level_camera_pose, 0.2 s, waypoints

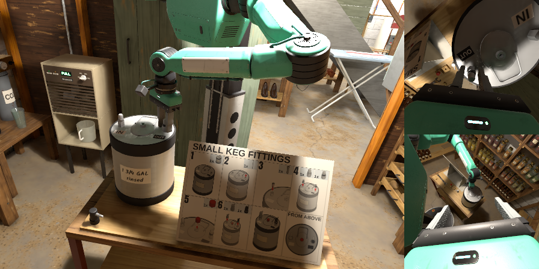R -225 -62 1100, 30 66 -69, -68 -37 -64, 110. L -88 408 760, 0 100 1, -65 -1 76, 32. Base. Camera 687, 4 49 87, 100 -8 0
R444484525530566431432463436110 L478602440500600501435499576032 B500500500

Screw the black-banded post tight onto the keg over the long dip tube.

L478602440501600501407500537032
